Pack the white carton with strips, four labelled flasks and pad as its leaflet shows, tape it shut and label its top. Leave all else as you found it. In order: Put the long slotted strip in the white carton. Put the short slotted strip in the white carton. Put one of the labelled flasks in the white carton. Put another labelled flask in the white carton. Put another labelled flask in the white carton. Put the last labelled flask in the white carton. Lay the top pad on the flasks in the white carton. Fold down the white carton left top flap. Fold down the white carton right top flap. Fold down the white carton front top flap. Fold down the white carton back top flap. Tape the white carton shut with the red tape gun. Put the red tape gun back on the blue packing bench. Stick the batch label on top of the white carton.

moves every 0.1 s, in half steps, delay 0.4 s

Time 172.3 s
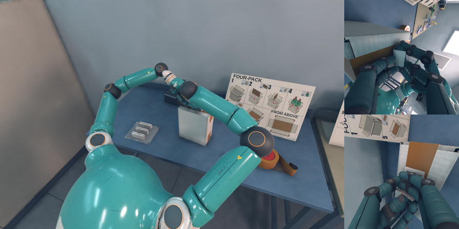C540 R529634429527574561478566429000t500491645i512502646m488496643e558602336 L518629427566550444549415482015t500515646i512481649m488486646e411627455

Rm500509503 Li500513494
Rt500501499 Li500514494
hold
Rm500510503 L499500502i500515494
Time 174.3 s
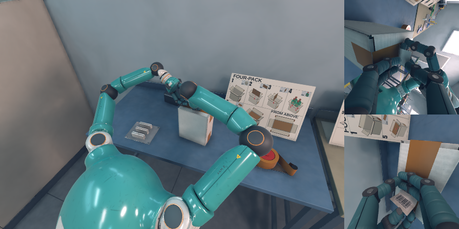C540 R529635429528574561478566429000t500491644i512501645m488499643e558602337 L512629431566549443549415483010t500515645i512490645m488486646e405628455

Rt500501500 Li500499500
hold
hold
L478494513502498501500t500504500i500496500m500496500e474492494
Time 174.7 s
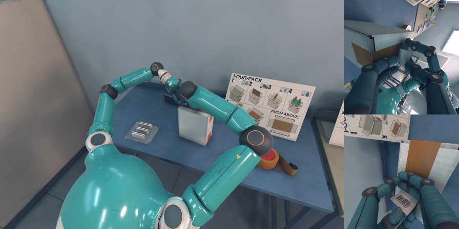C540 R529635429528574561478566429000t500490644i512501645m488499643e558602337 L513629431566549443549415483012t500515645i512486646m488486646e405628455

L457484524501492503500t500512500i500488500m500488500e453482489
L449476521504482506500t500518500i500482500m500482500e442480484
L455472513507472509500
L460470508509468510500t500509500m500490500
L461472507511468511500
L464472505511468511500
